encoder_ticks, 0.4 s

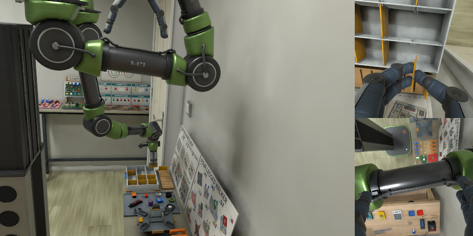R joints -4 76 129 -3 115 2, 273 -202 1619, 0 0 -100, 100 0 0, 126, tips 0 -75 146, 12 74 147, -12 74 147. L joints 32 4 77 -34 -61 -109, 427 492 879, 6 -4 -100, -1 100 -4, 0, tips 0 6 144, 12 -6 146, -12 -7 146. Torso joints 829. Base. Camera 235 -981 1625, 20 93 -30, 98 -18 8
2003,2913,3520,2016,3352,2070,126,0,-75,146,12,74,147,-12,74,147,2416,2088,2924,1657,1357,811,0,0,6,144,12,-6,146,-12,-7,146,829,0,0,2048

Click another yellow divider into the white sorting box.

2003,2911,3518,2016,3356,2069,126,0,-75,146,12,74,147,-12,74,147,2508,1974,3046,1736,1411,721,0,0,-14,131,12,13,137,-12,11,137,829,0,0,2048
